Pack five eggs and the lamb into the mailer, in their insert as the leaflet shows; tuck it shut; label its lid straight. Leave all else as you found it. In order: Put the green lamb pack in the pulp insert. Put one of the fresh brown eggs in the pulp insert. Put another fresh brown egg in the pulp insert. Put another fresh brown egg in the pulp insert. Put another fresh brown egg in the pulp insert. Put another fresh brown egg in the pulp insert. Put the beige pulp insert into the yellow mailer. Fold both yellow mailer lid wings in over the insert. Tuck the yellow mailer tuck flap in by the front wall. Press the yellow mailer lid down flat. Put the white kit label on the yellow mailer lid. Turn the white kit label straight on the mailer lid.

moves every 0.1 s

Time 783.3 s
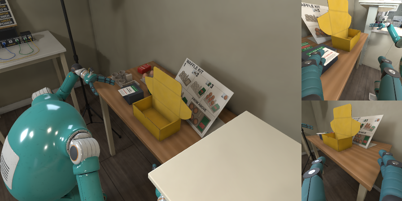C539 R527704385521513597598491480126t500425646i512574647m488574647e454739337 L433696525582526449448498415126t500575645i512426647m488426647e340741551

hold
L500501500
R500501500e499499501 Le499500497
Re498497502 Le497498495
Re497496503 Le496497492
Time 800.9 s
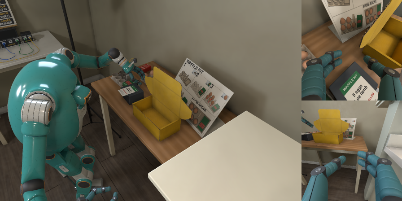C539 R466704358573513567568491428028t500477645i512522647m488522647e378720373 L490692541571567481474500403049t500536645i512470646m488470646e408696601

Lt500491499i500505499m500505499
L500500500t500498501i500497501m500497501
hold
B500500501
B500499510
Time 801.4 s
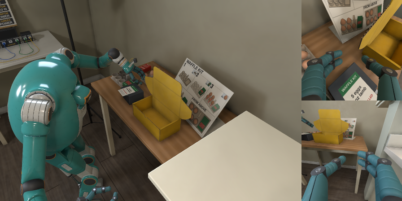C539 R466704358573513567568491428028t500477645i512522647m488522647e378720373 L490692541572567481475500403047t500533646i512469647m488469647e409696600

B499499525
B498499542
B498498555
B498498563
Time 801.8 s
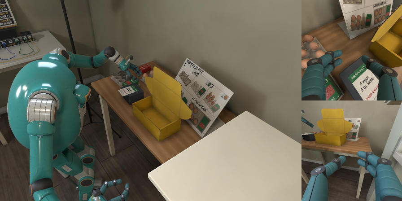C539 R479704369565513575576491436028t500477645i512522647m488522647e390720374 L481692554573567490486500401048t500533646i512469647m488469647e395696603

B497498565
B497498562
B498498554
B499499541
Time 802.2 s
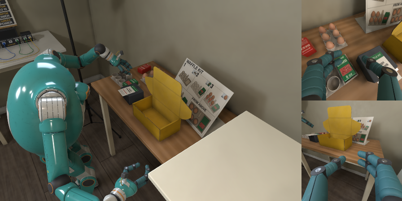C539 R497704389550513586587491451028t500477645i512522647m488522647e408720377 L465692571574567503504500400048t500533646i512468647m488469647e371696604

B499499525
hold
hold
hold
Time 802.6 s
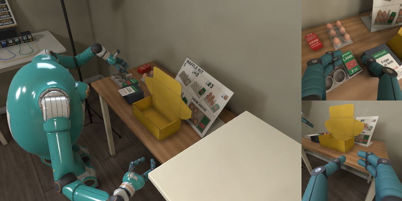C539 R500704394546513588589491455028t500477645i512522647m488522647e412720379 L461692575574567506509500400048t500533646i512468647m488469647e365696603

hold
hold
hold
L511505503502501501500
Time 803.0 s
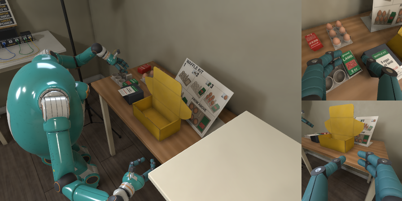C539 R500704394546513588589491455028t500477645i512522647m488522647e412720379 L461692575574567507509500400048t500533646i512468647m488469647e365696603

L523510507503503501500
L534515510504504501500
L541518512506505502500
L545519513507505502500
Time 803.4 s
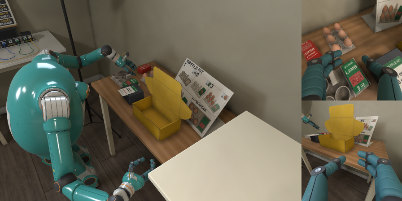C539 R500704394546513588589491455028t500477645i512522647m488522647e412720379 L477699579572569507502508400048t500533646i512468647m488469647e373695602

L545519513506505502500e528498491
L544519513506505502500e528499489
L542519512506505502500
L535515510505504501500
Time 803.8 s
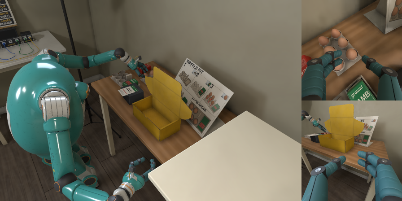C539 R500704394546513588589491455028t500477645i512522647m488522647e412720379 L495707585570571508495516401048t500533646i512468647m488469647e385693598

L525511507504503500500
L513505504
hold
hold
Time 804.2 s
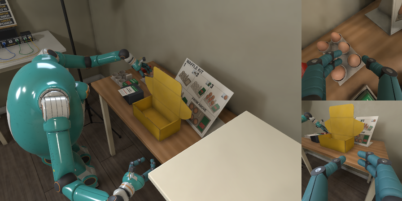C539 R500704394546513588589491455028t500477645i512522647m488522647e412720379 L500709586570571508493519402048t500533646i512468647m488469647e389692596

hold
L505508499500499500500
L508516498500497500500
L506519498
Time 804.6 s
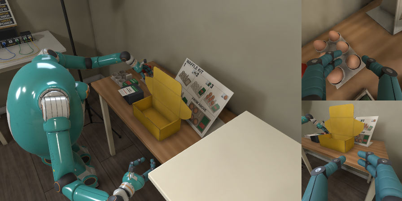C539 R500704394546513588589491455028t500477645i512522647m488522647e412720379 L502713586570571510495519402048t500533646i512468647m488469647e390693595

L502516500
L500510500
L500504500
hold
hold
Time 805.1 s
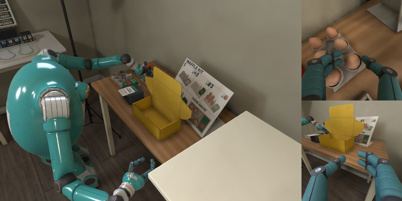C539 R500704394546513588589491455028t500477645i512522647m488522647e412720379 L503717586570570510495519402048t500533646i512468647m488469647e390695594

Lt500490500m500509500
Lt500489500m500510500
hold
hold
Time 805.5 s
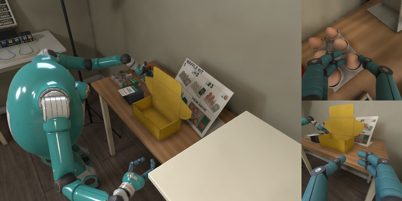C539 R500704394546513588589491455028t500477645i512522647m488522647e412720379 L503717586570570510495519402034t500524646i512468647m488476647e390695594

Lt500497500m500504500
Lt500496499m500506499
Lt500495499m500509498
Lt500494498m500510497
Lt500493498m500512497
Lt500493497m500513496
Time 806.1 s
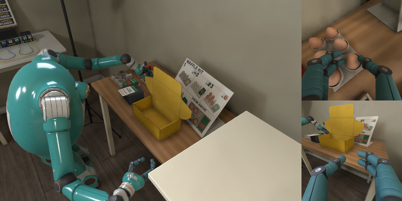C539 R500704394546513588589491455028t500477645i512522647m488522647e412720379 L502717586570570510495519402033t500523646i512468647m488477647e390695594

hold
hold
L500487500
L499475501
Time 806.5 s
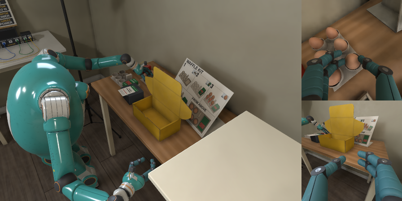C539 R500704394546513588589491455028t500477645i512522647m488522647e412720379 L502715586570571510495519402033t500523645i512468647m488478647e390694594

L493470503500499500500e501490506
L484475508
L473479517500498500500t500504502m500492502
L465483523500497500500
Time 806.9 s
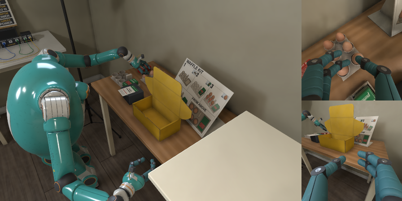C539 R500704394546513588589491455028t500477645i512522647m488522647e412720379 L496704589570570511497519402022t500517643i512468647m488488644e387690599

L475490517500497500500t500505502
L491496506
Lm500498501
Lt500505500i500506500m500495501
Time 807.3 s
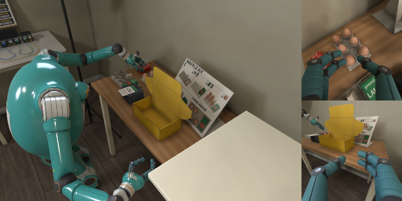C539 R500704394546513588589491455028t500477645i512522647m488522647e412720379 L489701594570570513500519402031t500522645i512468647m488480646e381689602

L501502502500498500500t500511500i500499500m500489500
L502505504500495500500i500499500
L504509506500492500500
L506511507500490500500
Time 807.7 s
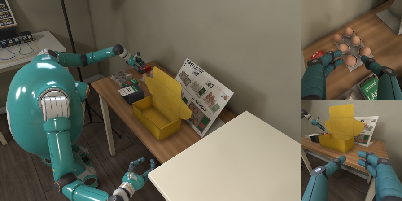C539 R500704394546513588589491455028t500477645i512522647m488522647e412720379 L490703596569570518506519402046t500532645i512469647m488470646e382690601

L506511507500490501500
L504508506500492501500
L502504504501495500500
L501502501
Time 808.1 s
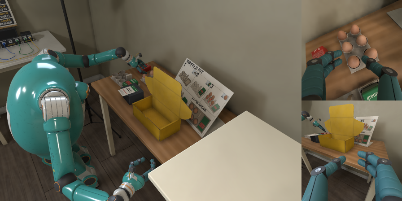C539 R500704394546513588589491455028t500477645i512522647m488522647e412720379 L492707598566571526517519403047t500533645i512468647m488469646e385692599

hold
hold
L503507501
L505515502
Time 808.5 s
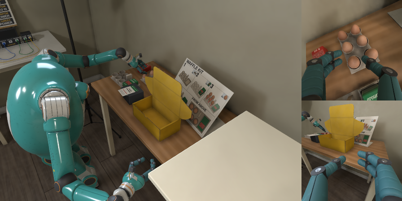C539 R500704394546513588589491455028t500477645i512522647m488522647e412720379 L493708598566571526518519404047t500533645i512468647m488469646e385692599

L503518501
L501517501
L500515500
L500513499
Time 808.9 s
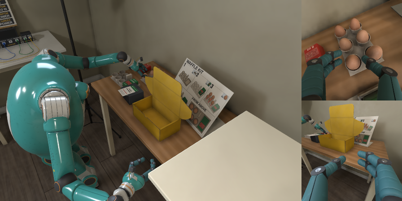C539 R500704394546513588589491455028t500477645i512522647m488522647e412720379 L494715599566571526518519404047t500533645i512468647m488469646e384695597

L500508499
hold
hold
hold
Lt500490500m500510500
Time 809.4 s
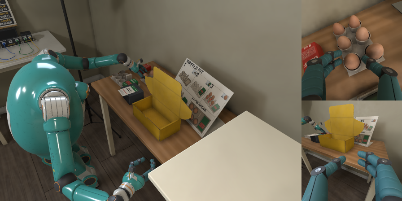C539 R500704394546513588589491455028t500477645i512522647m488522647e412720379 L494717599566571526518519404047t500533645i512468647m488469646e384696597

hold
Lt500491500
hold
Lt500496500m500505500
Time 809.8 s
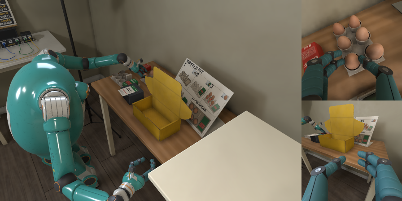C539 R500704394546513588589491455028t500477645i512522647m488522647e412720379 L494717599566571526518519404035t500524646i512468647m488476647e384696597

Lt500494500m500508500
Lt500493499m500510499
Lt500492498m500513498
Lt500492497m500515496
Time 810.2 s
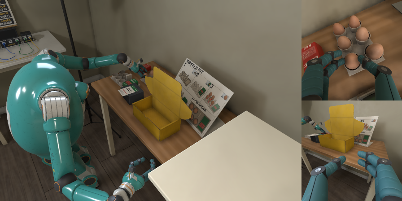C539 R500704394546513588589491455028t500477645i512522647m488522647e412720379 L493717599566571526518519404033t500523646i512468647m488477648e384695597

Lt500492496m500516494
hold
hold
L500488500
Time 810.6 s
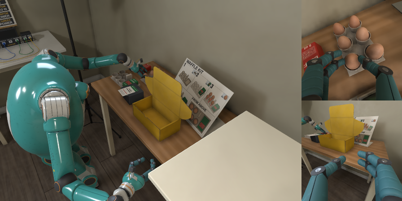C539 R500704394546513588589491455028t500477645i512522647m488522647e412720379 L493717599565571526518519404033t500523645i512468647m488478647e384695597

L500476500e505492503
L497468501e503490505
L490470501
L476472505500502500500
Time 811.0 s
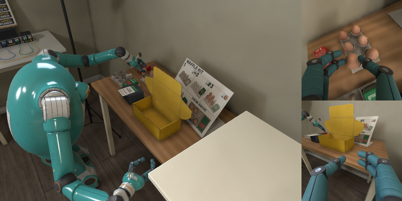C539 R500704394546513588589491455028t500477645i512522647m488522647e412720379 L490704599566571526517519403033t500524645i512468647m488478647e384691599

L462476506500503500500
L454483508500503500500
L451489508500503500500e455497515
L451497507499504501500e451499511
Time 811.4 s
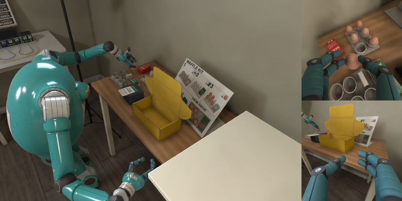C539 R500704394546513588589491455028t500477645i512522647m488522647e412720379 L471698602567570523513519403033t500524645i512468647m488478647e368689607

L454504507499504501500
L462507506
L473509504500502500500
L486505502
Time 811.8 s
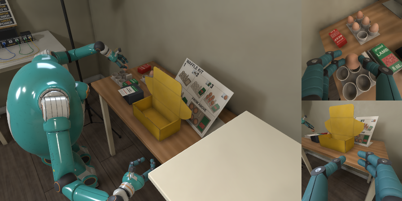C539 R500704394546513588589491455028t500477645i512522647m488522647e412720379 L456701604568570520509519402033t500524645i512468647m488478647e350688609

hold
hold
hold
L500510500
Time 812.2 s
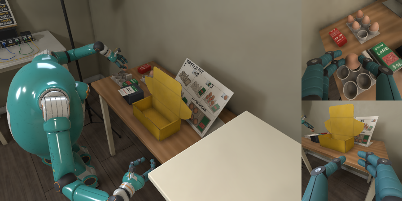C539 R500704394546513588589491455028t500477645i512522647m488522647e412720379 L456701605568570520509519402033t500524645i512468647m488478647e348688609

L500520500500499500500
L500523500
L500519500
L500518500
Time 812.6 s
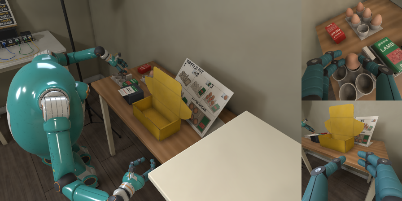C539 R500704394546513588589491455028t500477645i512522647m488522647e412720379 L456710605568571521510519402033t500524645i512468647m488478647e346692607

L500517500
L499517500
L500515500
L500509500
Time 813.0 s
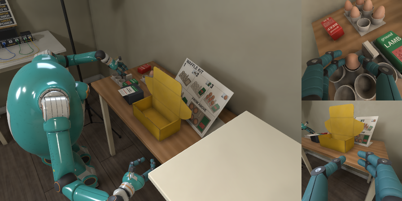C539 R500704394546513588589491455028t500477645i512522647m488522647e412720379 L456717605568571521510519402033t500523645i512468647m488478647e345695605

hold
L500500500
hold
Lt500499500m500501500
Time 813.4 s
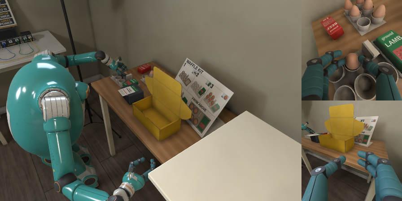C539 R500704394546513588589491455028t500477645i512522647m488522647e412720379 L456717605568571521510519402033t500523645i512468647m488478647e344695605

Lm500501500
Lt500501500i500499500m500499500
Lt500502500i500497500m500499500
Lt500503500i500496500m500498500
Lt500504500i500496500m500497500
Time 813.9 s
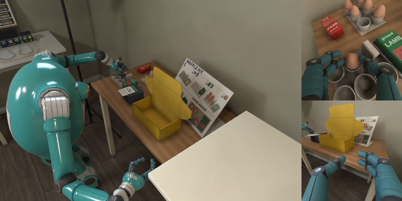C539 R500704394546513588589491455028t500477645i512522647m488522647e412720379 L456717605568571521510519402038t500526645i512466647m488475648e344695605

Li500499500
Lt500503500i500503500m500495499
Lt500503500i500505500
hold
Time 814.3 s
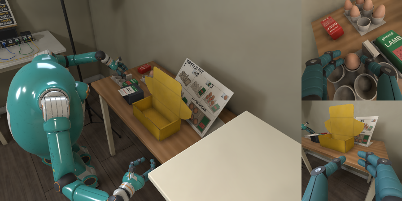C539 R500704394546513588589491455028t500477645i512522647m488522647e412720379 L456717605568571521510519402043t500530645i512467647m488471647e344695605

L500498500
L500489500e503498501
L501479500
L508476500
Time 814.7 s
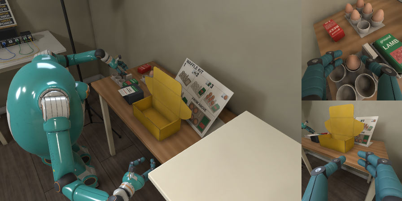C539 R500704394546513588589491455028t500477645i512522647m488522647e412720379 L456713605568570521510519402044t500531645i512469647m488470647e346694606

L516477501500500499500
L529481502501500498500
L541485503501500497500
L547490503501500497500
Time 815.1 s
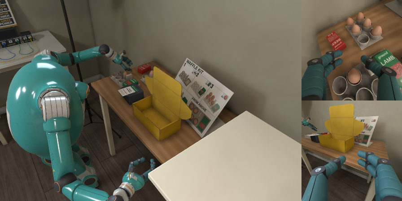C539 R500704394546513588589491455028t500477645i512522647m488522647e412720379 L468704605570568521510520403044t500531645i512469647m488470647e358691607

L548494503501500497500
L548498503501500496500e541503489
L548502502501500496500e539504486
L546507502501500497500e536503485
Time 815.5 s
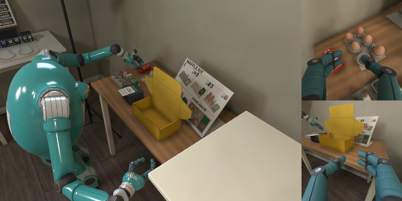C539 R500704394546513588589491455028t500477645i512522647m488522647e412720379 L489703606573565522511520403044t500531645i512469647m488470647e376692602

L543510503501500497500
L534511502501500497500
L524509501501500497500
L513505501
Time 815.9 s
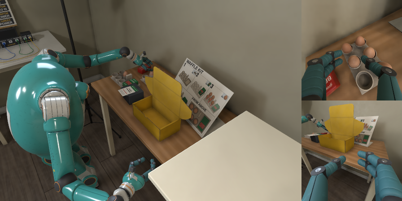C539 R500704394546513588589491455028t500477645i512522647m488522647e412720379 L504707607575562522512521403044t500531645i512469647m488470647e388692597

hold
hold
hold
hold
hold
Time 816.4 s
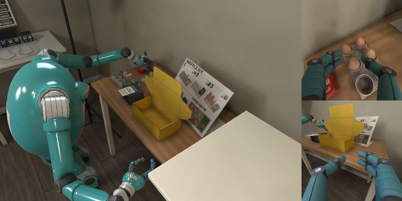C539 R500704394546513588589491455028t500477645i512522647m488522647e412720379 L505707607576562523512521403044t500531645i512469647m488470647e388692597

L503508501t500502500i500499500m500498500
L505515502500499500500
L504518502
L501516501
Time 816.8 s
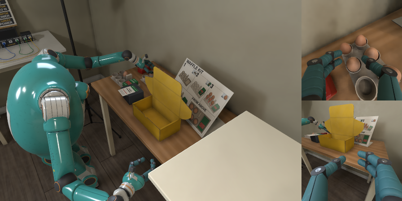C539 R500704394546513588589491455028t500477645i512522647m488522647e412720379 L507713608575562523513521403047t500533645i512469647m488468647e389693595

L500515500
L500513499
L500507500
hold
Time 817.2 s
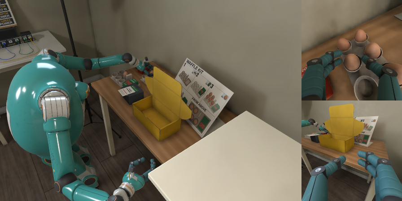C539 R500704394546513588589491455028t500477645i512522647m488522647e412720379 L506717608575562523513521403047t500533645i512469647m488468647e388695594

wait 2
Lt500490500m500509500
Lm500511500
Lt500491500
Lm500505500
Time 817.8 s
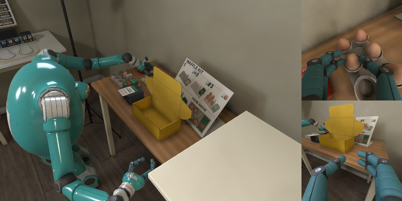C539 R500704394546513588589491455028t500477645i512522647m488522647e412720379 L506717608575562523513521403035t500524646i512469647m488476647e388695594

Lt500497500m500505500
Lt500495499m500507499
Lt500494499m500509498
Lt500492498m500511497
Lt500492498m500512496
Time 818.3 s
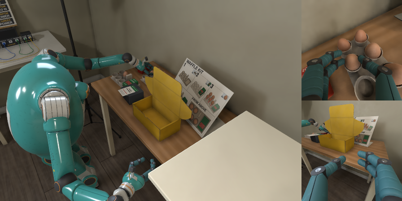C539 R500704394546513588589491455028t500477645i512522647m488522647e412720379 L506717608575562523513521403033t500523646i512469647m488477647e388695594

Lt500491497m500513495
hold
hold
L500489500
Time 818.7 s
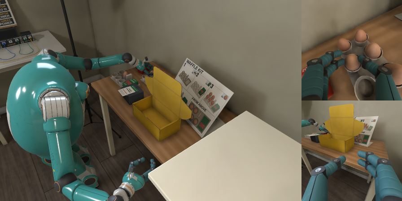C539 R500704394546513588589491455028t500477645i512522647m488522647e412720379 L506717608575562523513521403033t500523646i512469647m488477647e388695594

L499477499
L495470498500501500500e499492506
L487474495
L474480490500502500500
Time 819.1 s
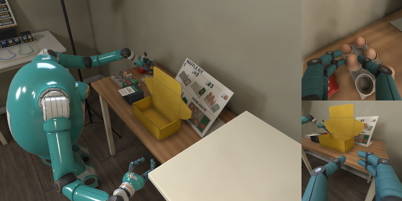C539 R500704394546513588589491455028t500477645i512522647m488522647e412720379 L504707607575562522512521403032t500523646i512469647m488477647e388692597

L462484485500504500500
L455485482500505500500
L454484482500504500500
L455484482500504500500e465500511
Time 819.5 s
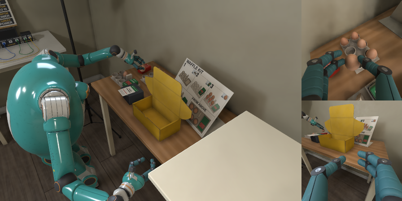C539 R500704394546513588589491455028t500477645i512522647m488522647e412720379 L486700600577561519507522403032t500523646i512469647m488477647e373692603

L455486482499505500500e465499509
L454490482499505501500e462497508
L453494481500505501500e460496506
L455503480500504500500
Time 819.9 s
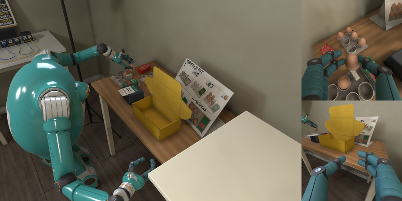C539 R500704394546513588589491455028t500477645i512522647m488522647e412720379 L466695592578561513500522402032t500523646i512469647m488477647e357692607

L458511481499504500500
L467513485499503500500
L477512489500503501500
L489508494
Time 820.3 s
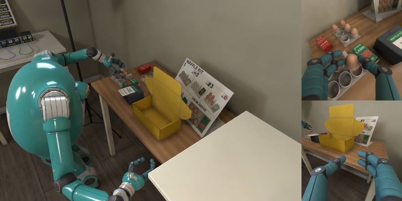C539 R500704394546513588589491455028t500477645i512522647m488522647e412720379 L451700585578562510495521402032t500523646i512469647m488477647e341693606

L497502498
hold
hold
L500511501
L500520501
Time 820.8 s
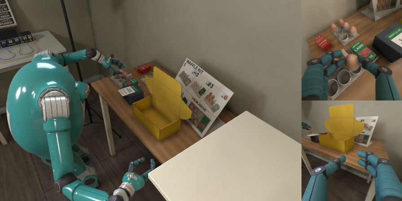C539 R500704394546513588589491455028t500477645i512522647m488522647e412720379 L451702585578562509495521402032t500523646i512469647m488477647e340693605

L499523500
L499519500
L500518499
L500518499
